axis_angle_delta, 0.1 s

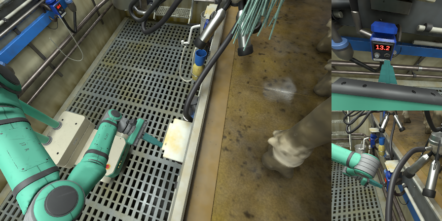R 554 71 808, 83 -6 -55, -8 -100 0, 0. Camera 691 -105 1571, -20 43 -88, 95 29 -7

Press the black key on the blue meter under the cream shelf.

position: 1.5 0.0 0.0; rotation: 0.65 -0.11 0.75 0.1
